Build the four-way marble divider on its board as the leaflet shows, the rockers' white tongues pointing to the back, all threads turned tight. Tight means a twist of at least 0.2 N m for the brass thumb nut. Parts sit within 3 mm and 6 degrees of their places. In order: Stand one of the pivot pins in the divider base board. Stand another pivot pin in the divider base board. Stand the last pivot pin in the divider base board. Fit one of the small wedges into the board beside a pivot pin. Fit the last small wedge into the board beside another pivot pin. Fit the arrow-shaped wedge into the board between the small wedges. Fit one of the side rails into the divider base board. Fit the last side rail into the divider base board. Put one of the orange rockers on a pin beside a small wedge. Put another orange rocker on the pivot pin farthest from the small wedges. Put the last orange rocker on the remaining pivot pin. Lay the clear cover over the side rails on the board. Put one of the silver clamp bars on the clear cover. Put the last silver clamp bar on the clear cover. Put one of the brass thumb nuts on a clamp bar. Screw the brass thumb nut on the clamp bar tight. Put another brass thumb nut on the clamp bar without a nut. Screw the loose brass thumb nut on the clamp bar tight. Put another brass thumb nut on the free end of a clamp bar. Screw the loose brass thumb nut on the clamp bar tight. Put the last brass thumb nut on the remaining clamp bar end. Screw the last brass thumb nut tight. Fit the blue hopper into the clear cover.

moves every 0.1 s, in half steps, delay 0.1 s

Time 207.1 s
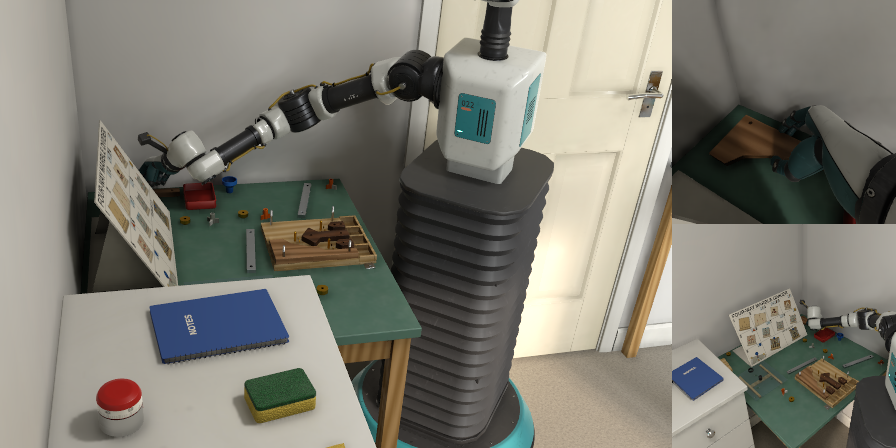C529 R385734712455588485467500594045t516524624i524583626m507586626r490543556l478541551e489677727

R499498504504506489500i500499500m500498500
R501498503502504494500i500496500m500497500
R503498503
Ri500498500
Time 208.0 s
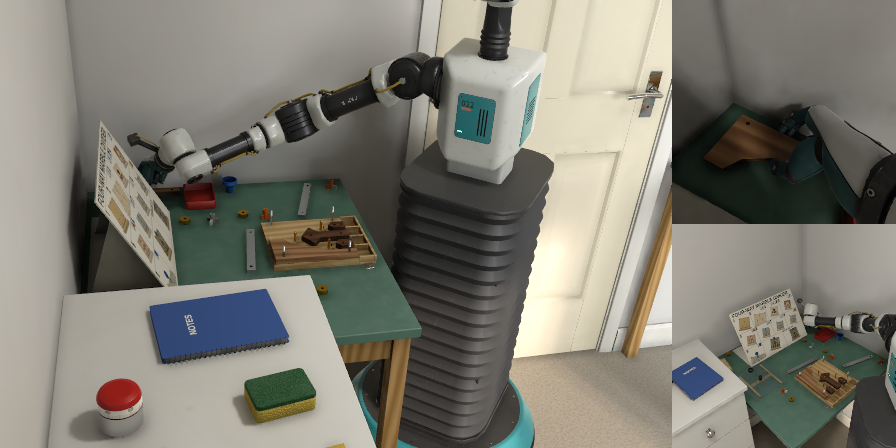C529 R384735713462592489471500596047t516520624i524580626m507583626r490541561l479540556e487680719

R504500499i500502500m500495500
Rm500495500
Rm500495500
Rm499495500
Rm499495500
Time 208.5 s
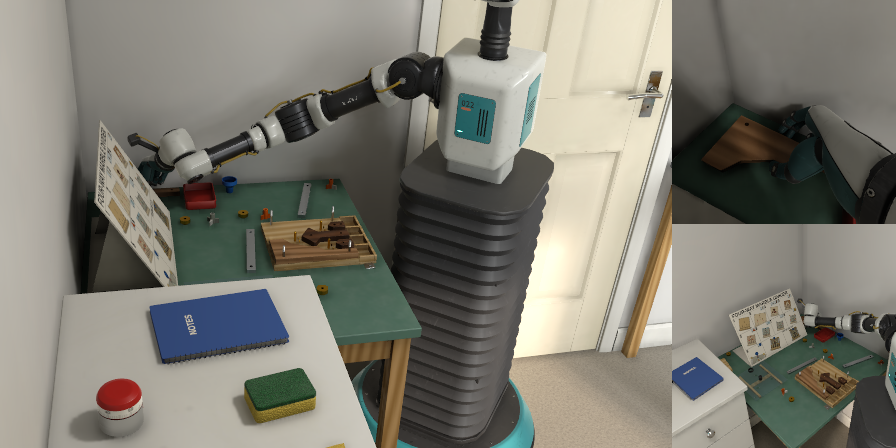C529 R384735713462592489471500596047t515517625i524581626m507578625r490540566l479539560e487680719

Rm499495500
Rm499495500
Rt500501500i500499500m499499500
Rt500509499i499496500m499496499r500500499l500500499
R505498497t501516497i499492499m499492498r500500497l500500497
R504496499t501520495i499490498m499489497
R504490499r500500497l501500497
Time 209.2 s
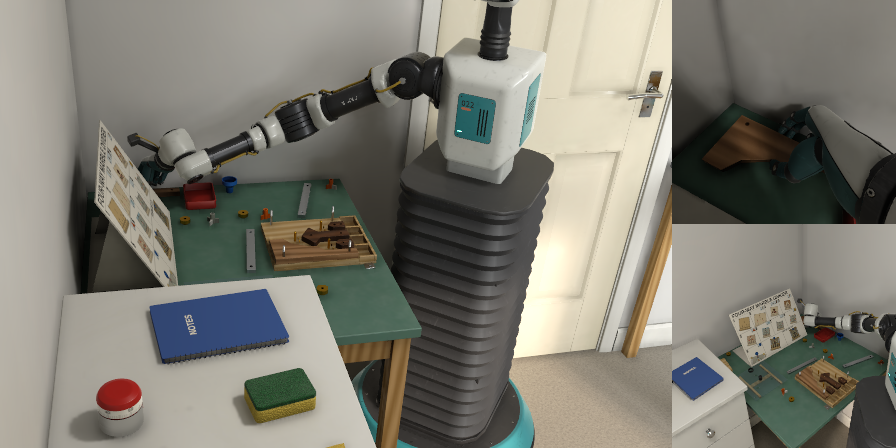C529 R384735713462592489471500596042t515520624i524578626m506577625r490540565l479539559e487680720

R503484499t501518496i499490499m500487497r500500497l501500497
R503476499
R504468501500500500500t501519496r500500497l500500498
R504462501i500492499l500500498
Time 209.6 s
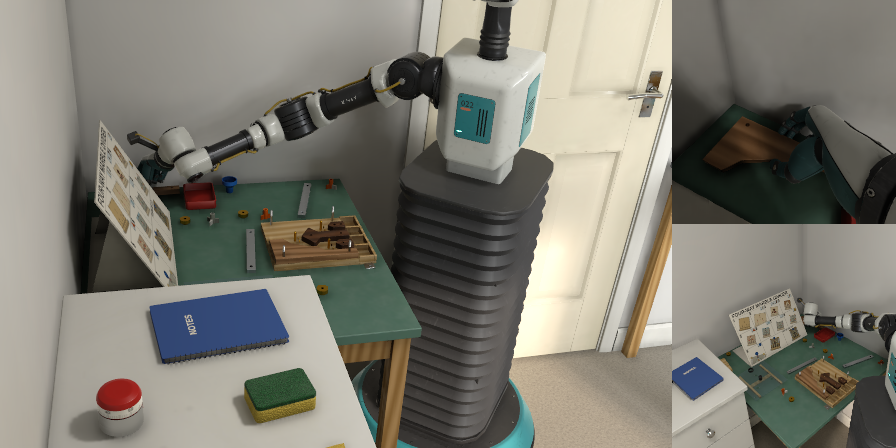C529 R384733713462592488471500596041t515521624i523577625m506576625r490540561l479539555e487679721

R504460501r500501497l500500498
R504460501t501515497i500499500l500501498
R504464501t500512498i500501500m500489497
Rr499501499l500501499
